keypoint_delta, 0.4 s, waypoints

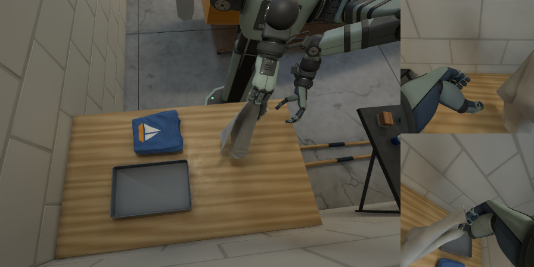R 178 465 279, -2 99 -12, -21 -12 -97, 0, tips 13 34 103, 18 46 105, 4 47 105, -10 41 103. L 345 672 337, -66 67 -36, -49 -1 87, 52, tips 12 -7 105, 18 -71 105, 3 -72 105, -11 -72 102. Base. Camera 982, 3 94 35, 100 -3 0

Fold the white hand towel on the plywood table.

R504500492502501500511501499t502512495i499490496m500497499r500500500 L500500500t500499500i500500500m500500500r500500500 B500500500
